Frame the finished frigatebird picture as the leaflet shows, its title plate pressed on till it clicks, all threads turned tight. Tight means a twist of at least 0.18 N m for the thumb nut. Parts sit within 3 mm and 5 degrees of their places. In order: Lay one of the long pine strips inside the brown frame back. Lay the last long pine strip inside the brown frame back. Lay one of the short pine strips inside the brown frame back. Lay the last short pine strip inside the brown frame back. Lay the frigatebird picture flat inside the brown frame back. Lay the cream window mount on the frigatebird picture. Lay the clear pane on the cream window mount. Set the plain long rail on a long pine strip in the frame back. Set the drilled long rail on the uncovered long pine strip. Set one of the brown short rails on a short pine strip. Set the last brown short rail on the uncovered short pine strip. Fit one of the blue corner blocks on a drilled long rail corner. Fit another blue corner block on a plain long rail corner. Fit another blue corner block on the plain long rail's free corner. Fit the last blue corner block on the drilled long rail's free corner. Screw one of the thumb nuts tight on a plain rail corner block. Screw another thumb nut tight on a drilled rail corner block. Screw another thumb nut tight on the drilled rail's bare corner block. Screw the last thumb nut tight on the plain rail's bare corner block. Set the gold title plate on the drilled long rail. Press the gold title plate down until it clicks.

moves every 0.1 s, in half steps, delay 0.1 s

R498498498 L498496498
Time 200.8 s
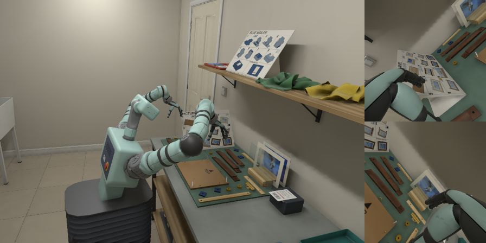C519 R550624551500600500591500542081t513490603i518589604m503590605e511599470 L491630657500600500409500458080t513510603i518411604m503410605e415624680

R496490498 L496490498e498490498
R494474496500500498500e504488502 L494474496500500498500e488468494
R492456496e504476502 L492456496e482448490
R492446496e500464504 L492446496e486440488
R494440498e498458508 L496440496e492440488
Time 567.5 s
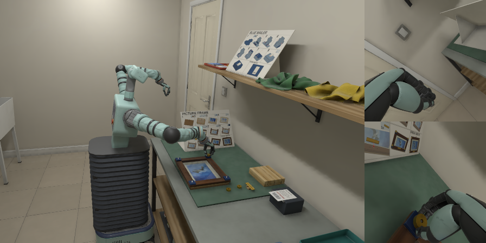C519 R552685623499600500598500522017t508525604i520554605m506555605e490625555 L468620773501600500404501473000t512464604i520459605m506457605e371569764

R496496500500538498500
R496496502500520500500i498485495m499494498
R498496502t510518492m500499500
Rt506516493i499484494m500499500
Rt495507497i500496499m500499500
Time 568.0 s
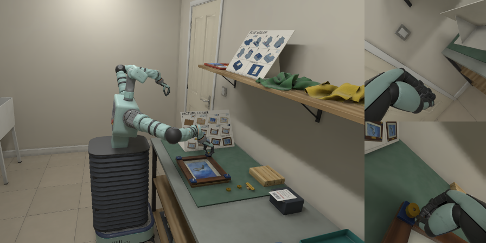C519 R551685623500600500600500505000t521539600i518546603m505544601e491626557 L468620773501600500404501473000t512464604i520459605m506457605e371569764

R498494502t491485505i502509503m501511504
R498484500t493484504i502511502m501513504
R496476498t496483504
R496472498i501509501m500505501
R496474498i500503501
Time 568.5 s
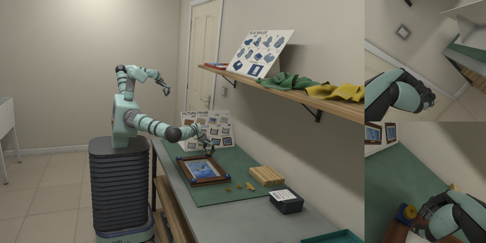C519 R551681623500600500600500505021t513523604i520557605m506556605e491624557 L468620773501600500404501473000t512464604i520459605m506457605e371569764

R496482500t500499500
Ri500499500
hold
hold
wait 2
R506484474500498500500t500494500i500506500m500506500
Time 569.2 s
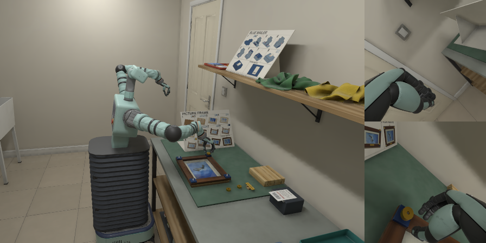C519 R551679623500600500600500505022t513522604i520557605m505556605e491623556 L468620773501600500404501473000t512464604i520459605m506457605e371569764

R513474446500494500500t500493500i500507500m500507500
R519482422500492500500
R523498402500492500500m500503500
R526504392500492500500
R526504392500490500500
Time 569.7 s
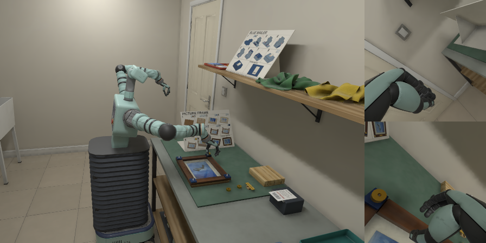C519 R557677601500600500599500512036t513515604i520564605m505563605e481617547 L468620773501600500404501473000t512464604i520459605m506457605e371569764

R526502392500490498500
R526502394500490498500
R526504394498490500500
R526504394498490500500
R526502392498490500500
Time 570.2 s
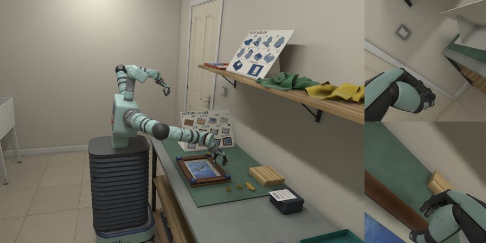C519 R564679572500600501598500521036t513515604i520564605m505563605e475615542 L468620773501600500404501473000t512464604i520459605m506457605e371569764

R526502392498490498500
R526504394498492498500
R523504398498492500500
R519502416500492500500
R515502440500494500500
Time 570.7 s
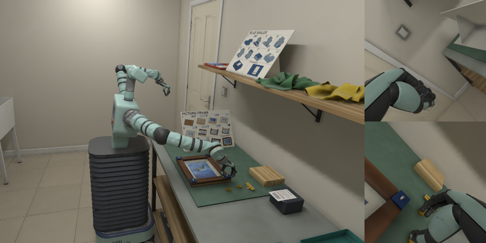C519 R572680544500600501596500529036t513515604i520564605m505563605e479624545 L468619773501600500404501473000t512464604i520459605m506457605e371569764

R506500468498496500500
hold
R498494502498500498500
hold
hold
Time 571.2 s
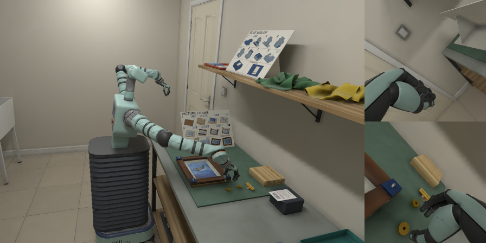C519 R573680540500600500595500530036t513515604i520564605m505563605e481626547 L468619773501600500404501473000t512464604i520459605m506457605e371569764

hold
hold
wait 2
R498494502
hold
hold
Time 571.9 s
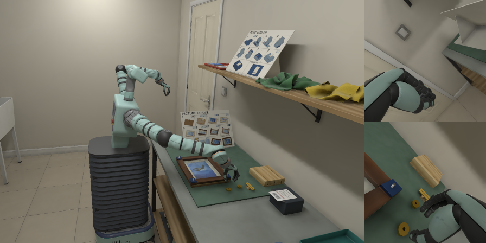C519 R573680540500600500595500530036t513515604i520564605m505563605e481626547 L468619773501600500404501473000t512464604i520459605m506457605e371569764

hold
R496520502
R496544502e508518506
R498548500
R498546500
R496540502
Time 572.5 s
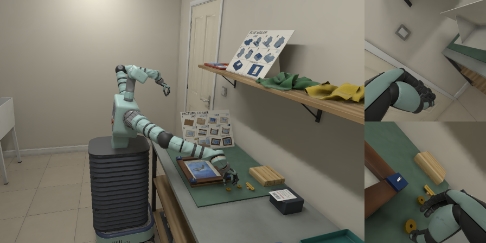C519 R573690540500600500595500530036t513515604i520564605m505563605e482631548 L468620773501600500404501473000t512464604i520459605m506457605e371570764

R496532500
R496516500
hold
R498498502
hold
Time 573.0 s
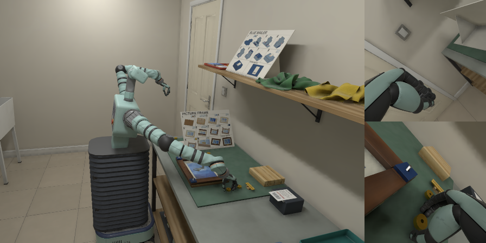C519 R573696540500600500595500530036t513515604i520564605m505563605e483634549 L468620773501600500404501473000t512464604i520459605m506457605e371570764

Rt500503500i500497500m500498500
Rt500505500i500495500m500495500
hold
R498498500t500505500i500495500m500495500
Rt500505500i500495500m500495500
hold
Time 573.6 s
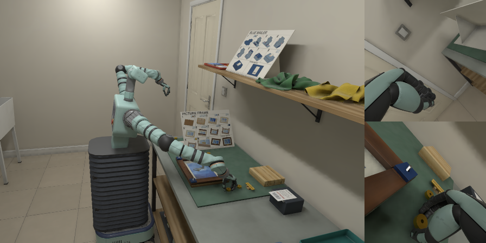C519 R573696540500600500595500530026t513519605i520557605m505557605e483634549 L468620773501600500404501473000t512464604i520459605m506457605e371570764

Rt500505500i500497500
Rt500502500i500499500
Rt500507498i500497499m500497499
Rt501510498i499496499m500495499
Rt501512497i499495499m500495498
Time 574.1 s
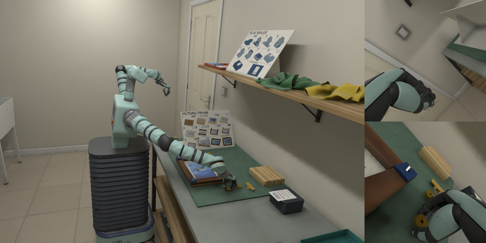C519 R573696540500600500595500530020t513522604i520554605m506554605e483634549 L468620773501600500404501473000t512464604i520459605m506457605e371570764

Ri499495499m500495498
Rm499494498
hold
hold
R498476500
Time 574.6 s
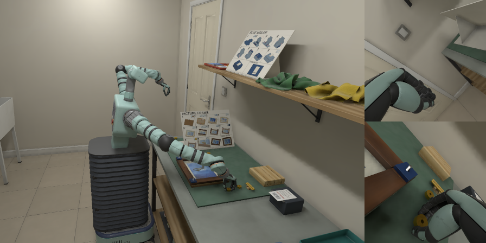C519 R573696540500600500595500530018t513522604i520553605m505554605e483634549 L468620773501600500404501473000t512464604i520459605m506457605e371570764

R498450500
R498428502t500507499i500497500m501496499
R496416502
R496424506i500497499
R496444510t499506499m500497499
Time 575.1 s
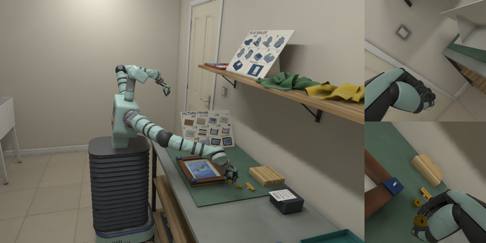C519 R573679540500600500595500530019t513522605i520553606m506554605e481625546 L468619773501600500404501473000t512464604i520459605m506457605e371570764

R498468508t499505499i499498499
Ri499499500
Rt500504499m499498499
Rt500503499i500499500
Rt500502499m500498499
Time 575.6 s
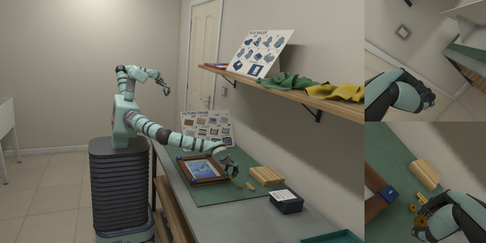C519 R573675541500600500595500530020t512521605i520554606m505554605e480623546 L468620773501600500404501473000t512464604i520459605m506457605e371570764

hold
Rt500505499 B496500500
Rt501508499i500497499m500496499 B484499500
B471497500
Rt501508499i499496499m500495499 B465497500
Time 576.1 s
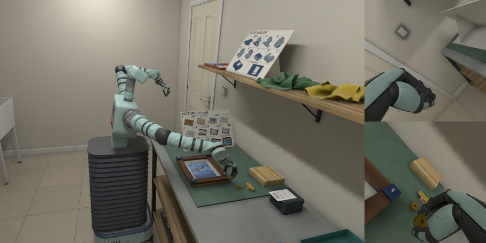C519 R568676540499600500595501530019t513522605i520553605m506554606e473622543 L464620771500600500404500473000t512464604i520459605m506457605e365570761

Ri499497499m500495498 B472498500
Rt500505499m500496499 B486499499
Rt500504499i500498500m500497499
hold
Ri500499500
